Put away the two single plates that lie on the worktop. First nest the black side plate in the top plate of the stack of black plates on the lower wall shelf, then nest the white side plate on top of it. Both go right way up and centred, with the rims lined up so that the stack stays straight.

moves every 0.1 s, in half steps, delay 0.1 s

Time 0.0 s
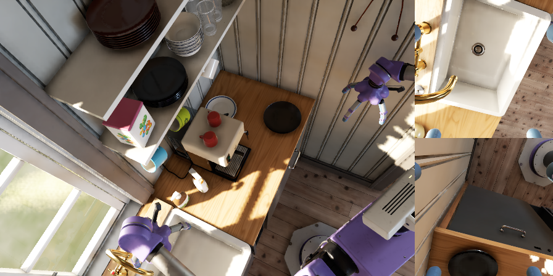C563 R631831441500600500419500442196t500390679i609500679m500609679r391500679 L417780282500600500581500559195t500610679i610500679m500390679r390500679

hold
Li503500499r497500499
Li513500495r487500495
Li523500489r477500489
Li530500483r471500483
Li523500484r477500484
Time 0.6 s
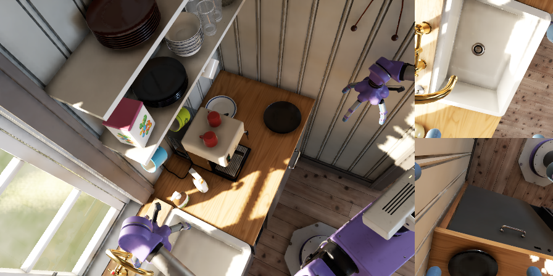C563 R631831441500600500419500442196t500390679i609500679m500609679r391500679 L417780282500600500581500559195t500610679i626500672m500390679r374500672

Li515500489r485500489
Li508500494r492500493
Lr496500497
hold
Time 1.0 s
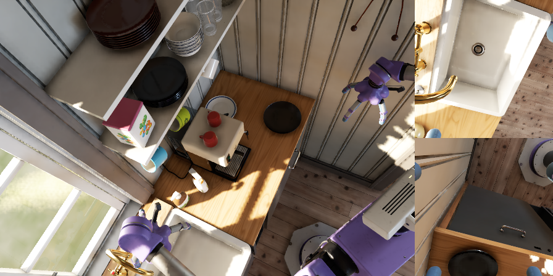C563 R631831441500600500419500442196t500390679i609500679m500609679r391500679 L417780282500600500581500559195t500610679i646500657m500390679r355500658

Ri503500499r497500499
Ri513500494r487500494
Ri523500489r477500489 Li502500498
Ri526500486r474500486
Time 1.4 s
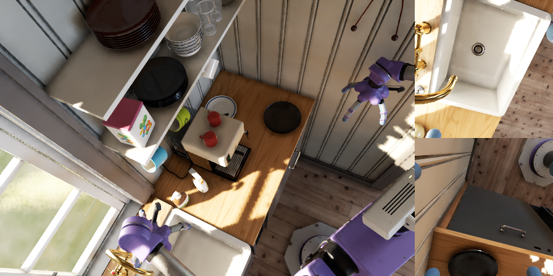C563 R631831441500600500419500442196t500390679i620500674m500609679r380500674 L417780282500600500581500559195t500610679i644500659m500390679r354500657

Ri523500486r477500486
Ri516500488r484500488
hold
hold
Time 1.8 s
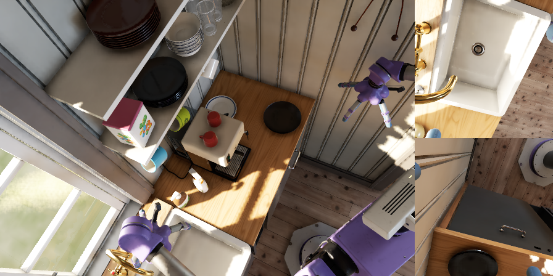C563 R631831441500600500419500442196t500390679i643500660m500609679r357500660 L417780282500600500581500559195t500610679i644500659m500390679r354500657

R499500496t500501500i502500498m500499500r498500498 Lt500499500i502500498m500501500
R495498479495504509500t500512500m500488500 Lt500488500m500512500
R490498459492508517500 Lt500488500m500512500
R483498450489510524500t500511500m500489500 Lt500489500m500511500
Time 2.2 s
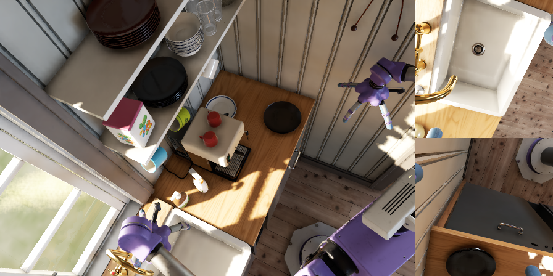C563 R630831438496600498418495443186t500397679i646500658m500603680r354500658 L416780282500600500581500559186t500603679i643500660m500397679r354500657

R474502447489510524500t500507499m500490499 Lt500493500m500511500
R469506452489510524500t500505500m500489500 Lt500495500m500511500
R466508461489506524500t500505500m500489500 Lt500495500m500511500
R463510469487504522500t500506500m500488500 Lt500494500m500511500
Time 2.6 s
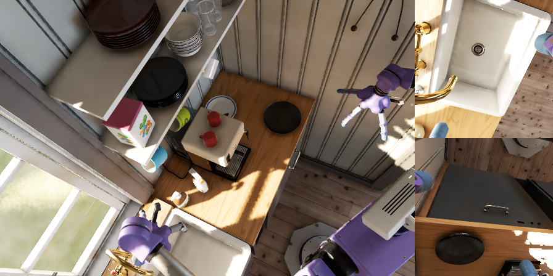C563 R624831427478597492416477450163t500407679i646500657m500589679r354500657 L417780282500600500581500559163t500593679i643500660m500411679r354500657

R460512474489506522500t500508500m500489500 Lt500493500m500511500
R454516474487506524500t500508500m500489500 Lt500492500m500511500
R444524478486504526500t500508500m500488500 Lt500492500m500511500
R439530481484506529500t500508500m500488500 Lt500492500m500512500
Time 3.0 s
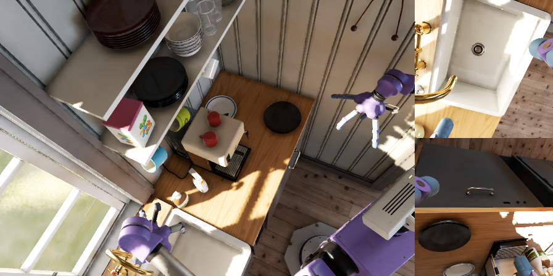C563 R614834421461591485420458456141t500416679i646500657m500576679r354500657 L417780282500600500581500559142t500584679i643500660m500423679r354500657

R437532483482506529500t500508500m500488500 Lt500492500m500512500
R438538489480504531500t500508500m500488500 Lt500492500m500512500
R442542490482504529500t500508500m500488500 Lt500492500m500512500
R446540488484504527500t500509500m500488500 Lt500492500m500512500
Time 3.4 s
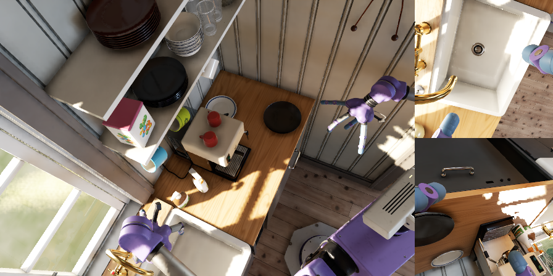C563 R601841417443578475430437466117t500425679i646500657m500562679r354500657 L417780282500600500581500559118t500575679i643500660m500437679r354500657

R454542491485506524500t500511500m500488500 Lt500489500m500512500
R460542492485506524500t500512500m500487500 Lt500488500m500513500
R460542490486504526500t500512500m500487500 Lt500488500m500513500
R460544488488506530500t500512500m500487500 Lt500487500m500513500
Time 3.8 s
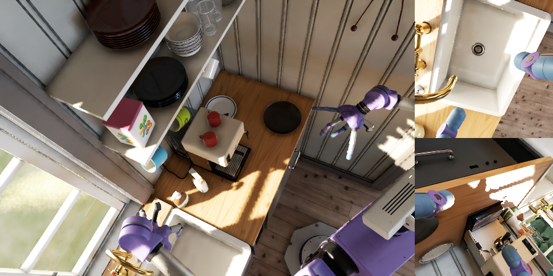C563 R590849415428563469442422476090t500439679i646500657m500548679r354500657 L417780282500600500581500559091t500562679i643500660m500451679r354500657

R462548487489508534500t500512500m500487500 Lt500487500m500513500
R463548485489510536500t500512500m500487500 Lt500487500m500513500
R466540489492514540500t500512500m500487500 Lt500487500m500513500
R471532494496520543500t500512500m500487500 Lt500487499m500513499
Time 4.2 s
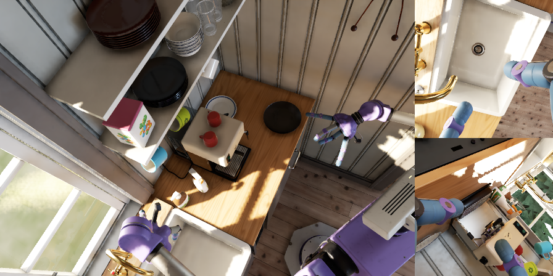C563 R581859412411535470467406487057t500455679i646500657m500531680r354500657 L417780282500600500581500559056t500544679i643500660m500468680r354500657

R478522501500528542500t500512500m500486499 Lt500487499m500513499
R484512516506536540500t500512500m500493499 Lt500487499m500506499
R492504529509542535500t500513500m500493499 Lt500489500m500505500
R500498544512546525500t500513500 Lt500489500m500503500
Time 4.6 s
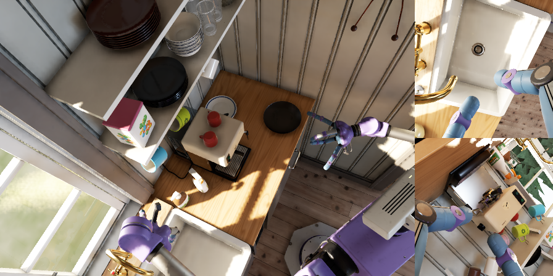C563 R577861414401510490491401489032t500468679i646500657m500520679r354500657 L417780282500600500581500559032t500530678i643500660m500478679r354500657

R508496553513550516500t500512500 Lt500499500m500503499
R513498561511550506500t500504498i499500501m500492497r501500501 Lt500494497i501500499m500513494r502500502
R518504566508550499500t500500499i500500501m500499500r499500500 Lt500496500i503500497m500501500r501500500
R520508566507548493500t500502500 Lt500492497i501500499m500509495r502500501
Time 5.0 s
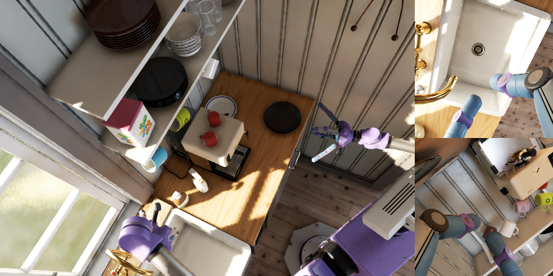C563 R579860427403500525496401483015t500480678i646500658m500515678r354500658 L417780282500600500581500559018t500523677i643500660m500485676r354500658

R518512554502538488500m500503501 Lt500487493i498500501m500516490r504500503
R514514540498528484500r501500501 Lt500501501i503500497m500497502r496500497
R511516537495524482500i501500499 Lt500499500i503500498m500502500r496500496
R511516535495522481500 Lt500496498i501500499m500505497r498500498
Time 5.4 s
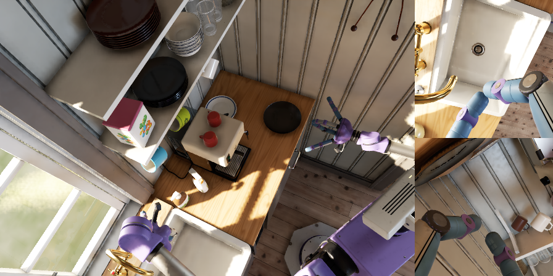C563 R583863439413508549483403485015t500482679i645500659m500517679r354500658 L417780282500600500581500559003t500515675i639500664m500492673r361500663

R509522535490520475500 Lt500502503i506500495m500492504r494500495
R507532535485516470500 Lr491500492
R504536530481512466500 Lr490500492
R497534521475504465500 Lr495500496
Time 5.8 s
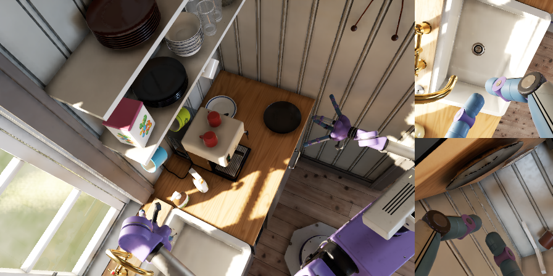C563 R585871448425531558461408498015t500482679i645500659m500517679r354500658 L417780282500600500581500559015t500518679i645500658m500483678r355500658

R492532515471498466500 Lr499500499
R488526514469492468500
R484518513465490471500
R480512515466488473500
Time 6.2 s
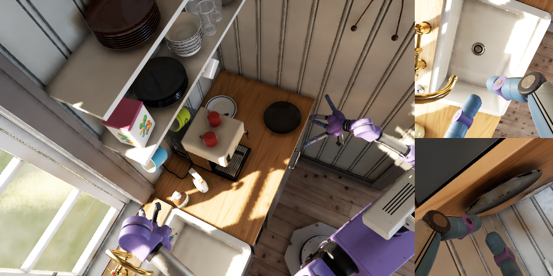C563 R583877450432556547443419513015t500482679i645500659m500517679r354500658 L417780282500600500581500559017t500519679i646500658m500482679r353500657

R481508519466488477500
R485504520469492480500
R489500520475496483500
R492498515484498488500
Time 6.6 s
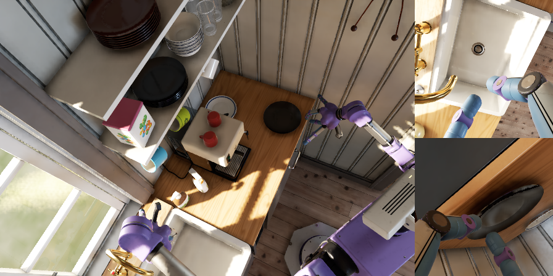C563 R580879453438574527430433525015t500482679i645500659m500517679r354500658 L417780282500600500581500559017t500519679i646500658m500482679r354500657

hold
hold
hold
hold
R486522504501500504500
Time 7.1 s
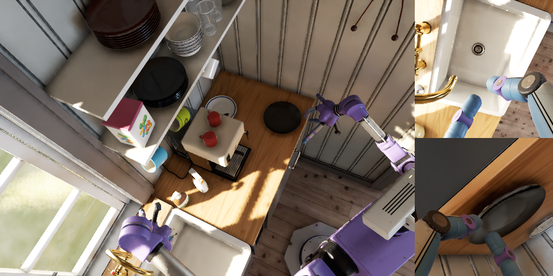C563 R579879454441577523428437528015t500482679i645500659m500517679r354500658 L417780282500600500581500559017t500519679i646500658m500482679r354500657

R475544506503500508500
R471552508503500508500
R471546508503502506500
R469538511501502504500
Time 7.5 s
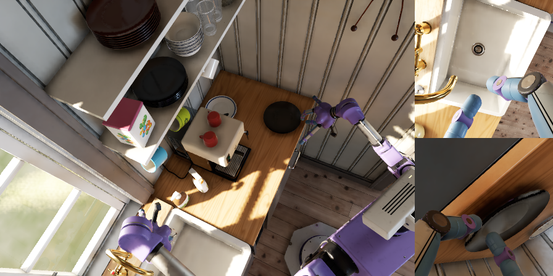C563 R575886455438575524430434527015t500482679i645500659m500517679r354500658 L417780282500600500581500559017t500519679i646500658m500482679r354500657

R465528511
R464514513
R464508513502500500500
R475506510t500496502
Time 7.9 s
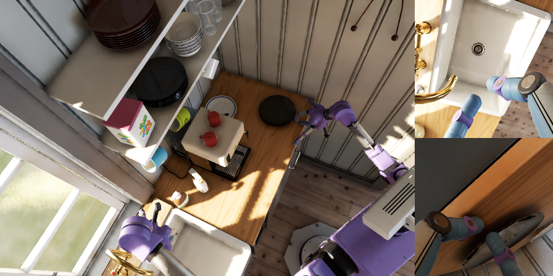C563 R568891458437574524431432527011t500486677i645500659m500517679r354500658 L417780282500600500581500559017t500519679i646500658m500482679r354500657

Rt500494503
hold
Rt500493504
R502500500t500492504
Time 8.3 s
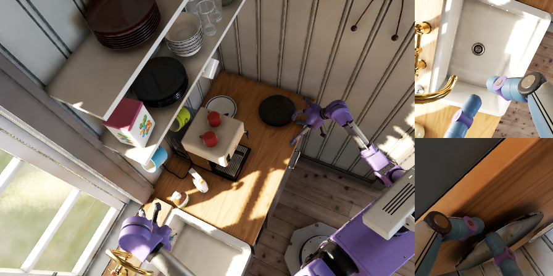C563 R564891459437574524431432526011t500486677i645500659m500517679r354500658 L417780282500600500581500559017t500519679i646500658m500482679r354500657

R508482499t500492504
R514462496500502500500t500492504
R516450496500506498500t500497501
R514452496497512496500t500503499
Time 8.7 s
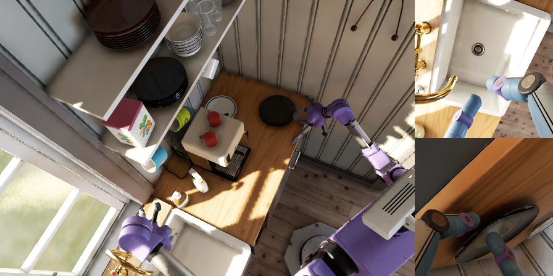C563 R566886458437574525432432527019t500478681i645500659m500517679r354500658 L417780282500600500581500559017t500519679i646500658m500482679r354500657

R508468499497518496500t500504498
R502486502497524494500
R498494502497522492500t500502499
R496496503497518494500
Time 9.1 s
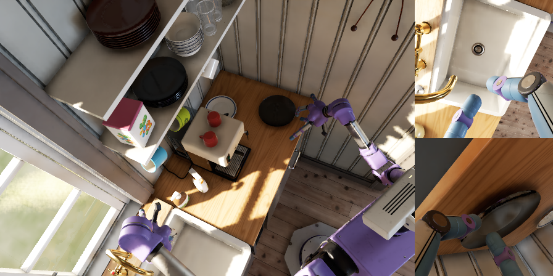C563 R568880458444576532434435538015t500482679i645500659m500517679r354500658 L417780282500600500581500559017t500519679i646500658m500482679r354500657

hold
hold
hold
R493522505503500504500
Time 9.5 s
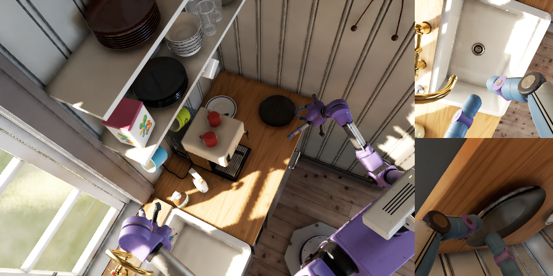C563 R568880459447577535435437543015t500483679i645500659m500517679r354500658 L417780282500600500581500559017t500519679i646500658m500482679r354500657

R483542511505500507500
R480548513505500507500
R478542513505500505500
R474532516503500504500
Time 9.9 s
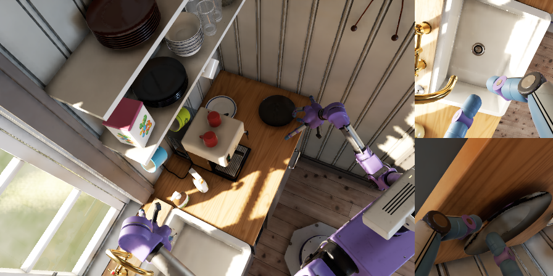C563 R564888461444574537438433541015t500483679i645500659m500517679r354500658 L417780282500600500581500559017t500519679i646500658m500482679r354500657

R470522519
R469512521
R470508519t500498501
R479504511t500496502
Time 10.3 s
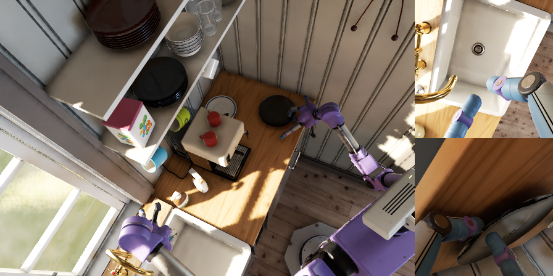C563 R558891465443574537438432540011t500486677i645500659m500517679r354500658 L417780282500600500581500559017t500519679i646500658m500482679r354500657

Rt500495502
Rt500495502
Rt500494503
R500506500t500496502m500496500
Rt500497502
Rm500495500
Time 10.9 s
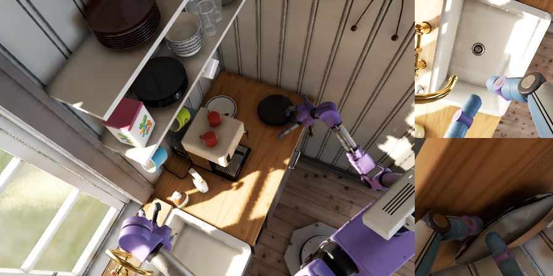C563 R556891466443573537439432540011t500485677i645500659m500516679r354500658 L417780282500600500581500559017t500519679i646500658m500482679r354500657

Rm500495500
Rm500495500
Rm500495500
Rt500498501m500498499
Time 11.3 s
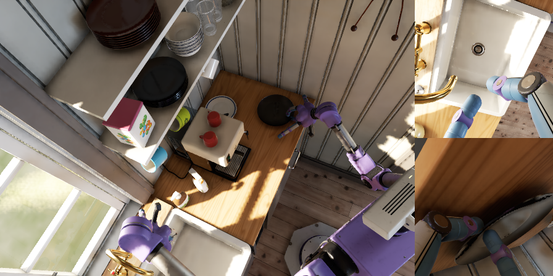C563 R556891466443573537439432540006t500486677i645500659m500511679r354500658 L417780282500600500581500559017t500519679i646500658m500482679r354500657

Rt500503499i500500499m500492495r501500501
Rt500511493i497500503m500481486r504500504
Rt500518488i493500505m500471478r508500507
Rt500518488i492500506m500472478r509500508
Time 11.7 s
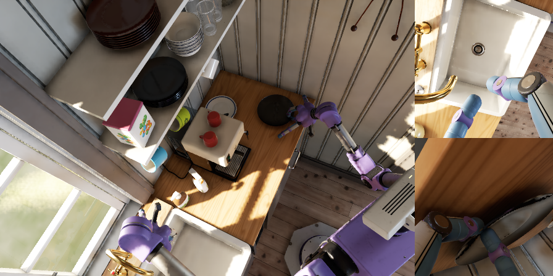C563 R556891466443574537439432540000t500487677i642500661m500507677r355500659 L417780282500600500581500559017t500519679i646500658m500482679r354500657

Ri492500506m500473480r508500507
Ri492500506m500474480r509500506
Ri492500505r507500505
Ri492500505
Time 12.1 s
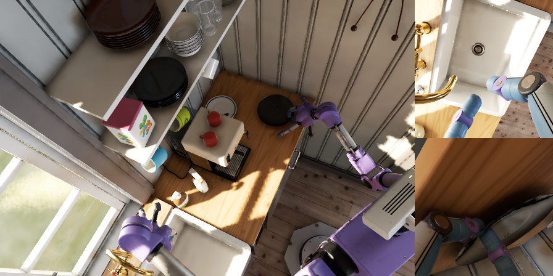C563 R556892466443573537439432540000t500488676i633500668m500506676r365500667 L417780282500600500581500559017t500519679i646500658m500482679r354500657

R500500500500500500500i493500504 L502500502502498500500
R502492500505500507500i493500504r498500499 L514506512507492493500
R504484497510500515500 L530512522512486486500
R506474497513500520500 L548516535519478477500
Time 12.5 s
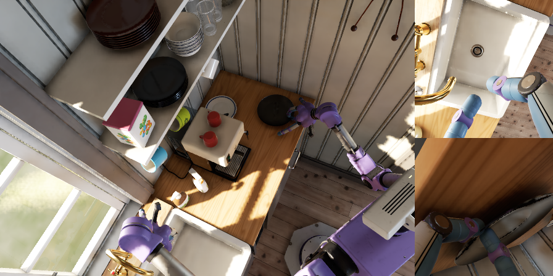C563 R556891466442572538440430539000t500488676i624500673m500506676r373500672 L418780283502600502579497561017t500519679i646500658m500482679r354500657

R506468497516500524500i497500501m500474481 L559518546524472468500
R505468495516500526500 L569518555524470460500
R507470495516500528500i497500501 L576518560524470454500
R509466495518500528500i496500502m500473480 L580516561521470448500
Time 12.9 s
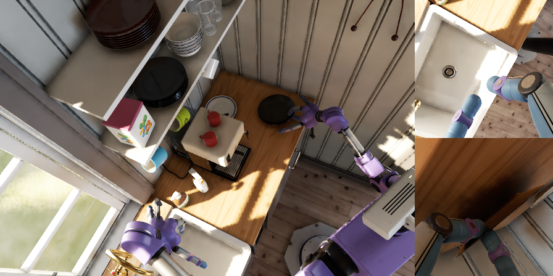C563 R557885466431557545452418531000t500490675i619500675m500506677r371500671 L430784293521596519563472572017t500519679i646500658m500482679r354500657

R511466494518500528500 L582516561518472445500
R511468492518500528500 L582516561514476441500
R513466490518500528500t500514491m499472478 L582516561511480440500
R514450488518498528500 L580516563507482438500
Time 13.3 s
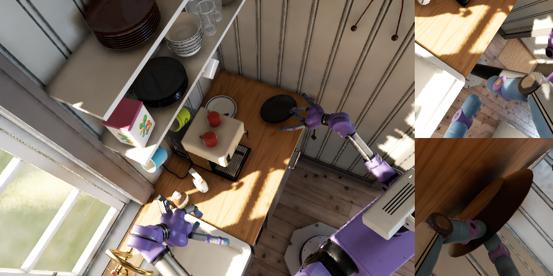C563 R559878465422537551469407520000t500491674i616500677m500507678r371500671 L449787307549579537531444577017t500519679i646500658m500482679r354500657

R512430482518494528500t500513492m499470476 L578516563505484439500
R505410479516490524500 L578516563503486439500
R495398479511486519500t500512493m500467474 L578516563503488437500
R487390478508484515500 L574514564503490437500
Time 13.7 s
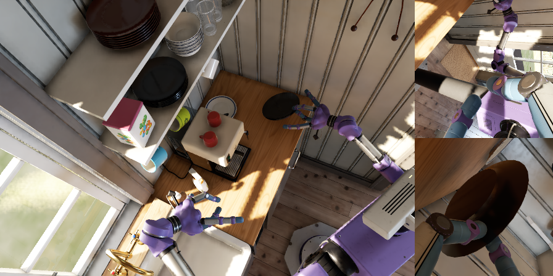C563 R561864461416516551486401508000t500492674i616500677m500509679r371500671 L467789320573550546495437577017t500519679i646500658m500482679r354500657

R482390476505482509500 L572510566503490437500
R478390475503480504500 L570506566503488437500
R476392477500480500500 L565502567501488437500
R478392477500480502500 L559492568501488437500
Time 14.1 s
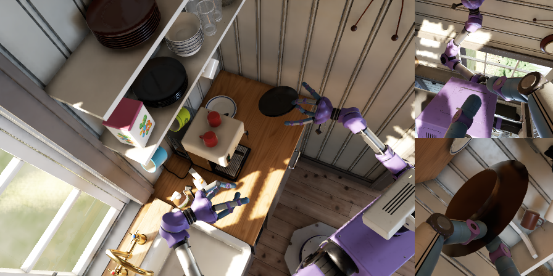C563 R557840456409510541491400504000t500492674i616500677m500509679r371500671 L483790334584514552462446575017t500519679i646500658m500482679r354500657

R487394478501480504500 L552488567501486439500
R489406479503482510500 L539484557500484447500
R487420482504484514500t500511493 L525484549499486454500
R487426484504482516500m500466472 L523482545500486458500
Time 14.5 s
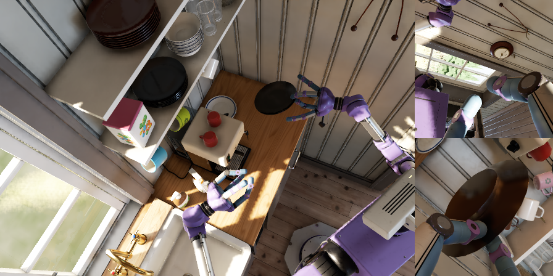C563 R553817450404507527493400502000t500492674i616500677m500509679r371500671 L495785348577475559436471571017t500519679i646500658m500482679r354500657

R483414482505480519500t500510493m500467473 L521476549499484452500
R479404479505476523500 L516468552496482444500
R477404479503476522500 L512464551493482440500
R481416483501480520500t500510494m500466472 L507464549491482439500
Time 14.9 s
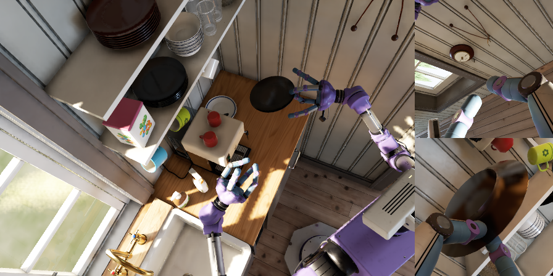C563 R549800446401496513504400499000t500491674i616500677m500509679r371500671 L498779356560454566424494565017t500519679i646500658m500482679r354500657

R484436484500486516500 L501466546487484441500
R488454490502490512500 L496468543484486444500
R495474495501494508500 L498474541480490448500
L498480539479494453500
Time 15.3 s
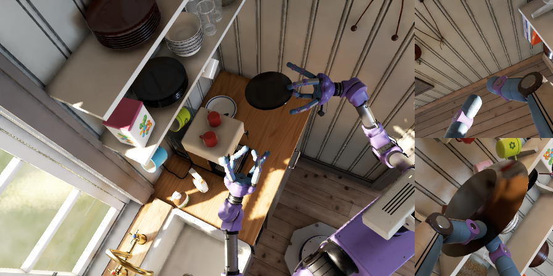C563 R546786443401486502514401500000t500491674i616500677m500509679r371500671 L498771366530441575424533556017t500519679i646500658m500482679r354500657

Rt500510495m500465471 L497484533482496460500
R500500500500500502500m500466472 L497492523486498474500
L500498516490502485500
L502500514490504489500
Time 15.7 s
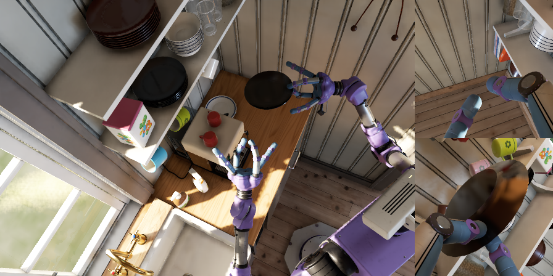C563 R546785442401485501515401500000t500491674i616500677m500509679r371500671 L497768373512445583436559549017t500519679i646500658m500482679r354500657

R500498500501500504500 L504498516493504491500
L502498516493504491500
L500498514493504491500
Rt500509495m501465471 L500498512493502491500
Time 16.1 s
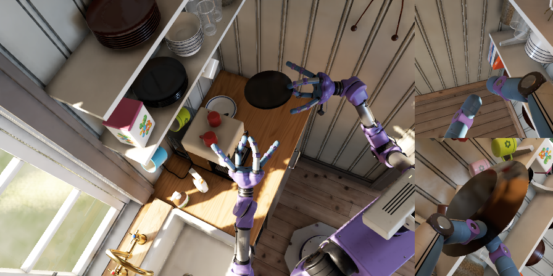C563 R546785442401485501515401500000t500491674i616500677m500509679r371500671 L497768375510449586442567546017t500519679i646500658m500482679r354500657

L502498512493502491500
L500498514490504489500
L498500531483512482500
L501504548474522476500
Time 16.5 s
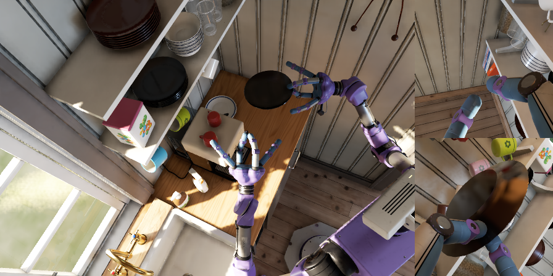C563 R546785442401485501515401500000t500491674i616500677m500509679r371500671 L497767378509454588448574544017t500519679i646500658m500482679r354500657

L503510562470530472500
L504518570467536470500
Rt500508496m500464470 L503530578465542471500
L506542582466546473500
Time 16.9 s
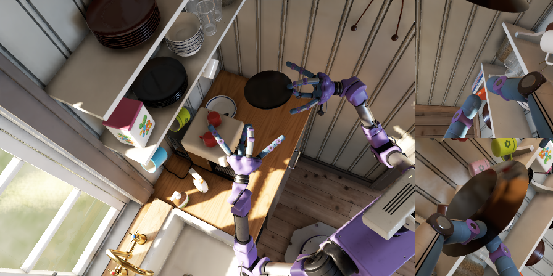C563 R545785442401485501515401500000t500491674i616500677m500509679r371500671 L498770391520469593473590535017t500519679i646500658m500482679r354500657

L509548575468544476500
L510550567473538480500
L510546555478530485500
L510538539484522490500
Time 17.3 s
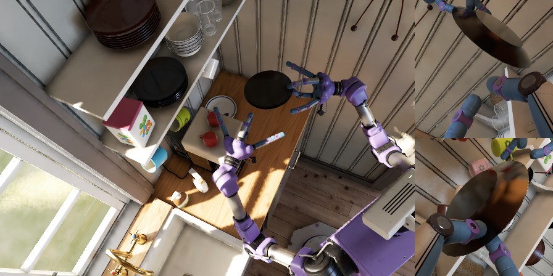C563 R546785442401485501515401500000t500491675i616500677m500509679r371500671 L501780407545483588500598519017t500519679i646500658m500482679r354500657

L507524521491512493500
Rt500507496m501464469 L501510508
L500502500498500500500
L500500500
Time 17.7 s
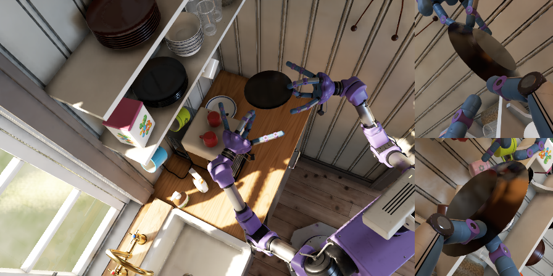C563 R546785442401485501515401500000t500491675i616500677m500509679r371500671 L503786412553487584507599511017t500519679i646500658m500482679r354500657

hold
L503498510496500503500t500499500m500501500
Rm501463468 L512494525491500505500
L519494536489500506500
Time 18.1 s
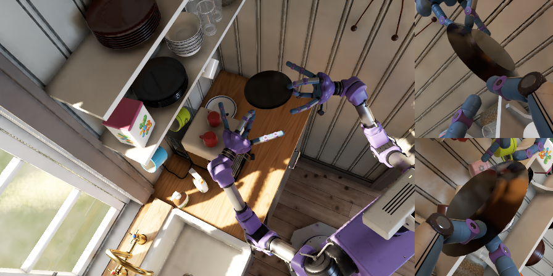C563 R546785442401485501515401500000t500491675i616500677m500509679r371500671 L503786413553489584506599510017t500518679i646500658m500482679r354500657

L521496535491500505500
L519500532
L519502530
L513504522
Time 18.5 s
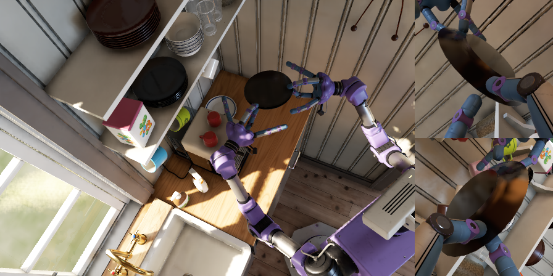C563 R546785442401485501515401500000t500491675i616500677m500509679r371500671 L507785420554495584502600504015t500518679i646500658m500483679r354500657

hold
hold
Rt500506497m501463467 L500500500
hold
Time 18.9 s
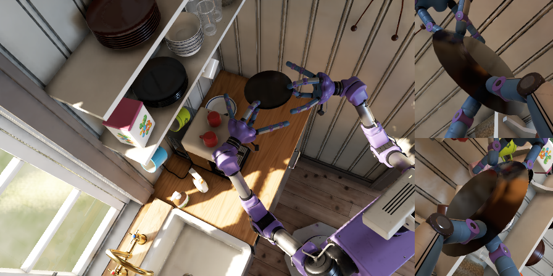C563 R546785442401485501515401500000t500491675i616500677m500509679r371500671 L509786423554496584503600504015t500518679i646500658m500483679r354500657

Lt500494500m500505500
hold
Lt500494500m500505500
Rm501462466 Lt500494500m500506500
